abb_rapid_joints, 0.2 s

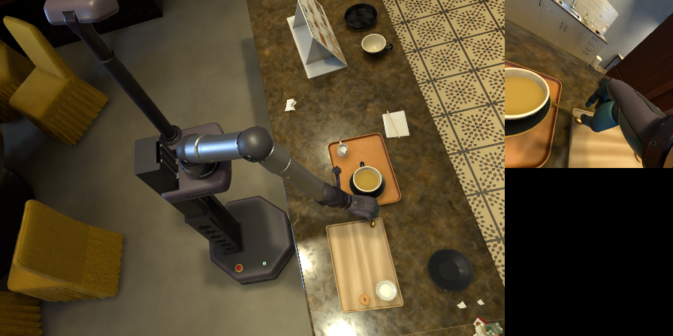R joints 30 56 3 94 -22 -19 14, 630 -246 107, 22 -4 -98, 93 -31 22, 8, tips 15 31 124, 15 63 125, 6 44 74, -10 41 66, -21 39 59. Torso joints 973. Base. Camera 440 -691 1532, -14 44 -89, 97 -13 -21
MoveAbsJ [30.1,55.6,3.2,93.9,-22.1,-19.5,13.8], vmax, fine, tool0;
g_MoveTo 7.5;
Set_thumb [15.0,30.7,124.4];
Set_index [15.3,62.8,125.4];
Set_middle [6.4,43.7,74.4];
Set_ring [-9.8,40.6,65.9];
Set_little [-21.4,38.6,59.2];
Set_torso [972.7];
Set_base [0.0,0.0,0.0];

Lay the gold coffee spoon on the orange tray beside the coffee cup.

MoveAbsJ [29.3,57.0,2.0,92.9,-17.2,-14.9,16.7], vmax, fine, tool0;
g_MoveTo 7.8;
Set_thumb [14.9,30.6,124.4];
Set_index [15.6,62.6,125.4];
Set_middle [6.3,43.7,74.3];
Set_ring [-9.9,40.6,66.1];
Set_little [-20.8,38.7,58.7];
Set_base [0.0,-0.2,0.0];
